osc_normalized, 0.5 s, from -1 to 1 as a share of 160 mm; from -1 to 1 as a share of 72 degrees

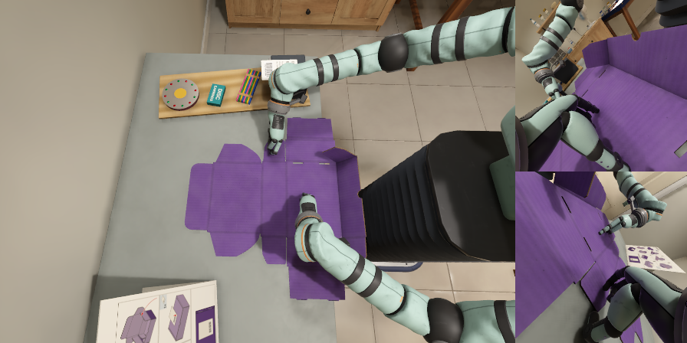R 559 -176 801, 28 12 -95, -3 99 12, 26, tips 13 13 90, 13 66 92, 5 37 62. L 459 35 810, 0 0 -100, 0 100 0, 62, tips 13 12 103, 13 -89 104, 5 -36 62. Base. Camera 592 174 1533, 1 -33 -94, -100 -2 0

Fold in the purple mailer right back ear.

[0.002, 0.049, 0.000, 0.000, 0.000, 0.000, 0.36, 0.008, 0.001, -0.002, 0.000, 0.000, 0.000, 0.000, 0.000, 0.000, 0.000, 0.000, 0.000, 0.000, 0.000, 0.000, -0.16, 0.007, -0.005, 0.005, 0.009, -0.004, -0.001, 0.000, 0.000, 0.000, 0.000, 0.000, 0.000]
